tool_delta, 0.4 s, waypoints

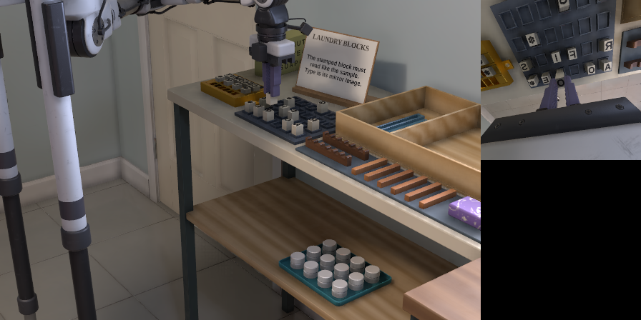R 61 606 1728, 0 100 -1, 57 -1 -82, 15. Base. Camera 690, -1 41 91, 100 2 0

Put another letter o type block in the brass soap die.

R529367501500500500485 B500500500
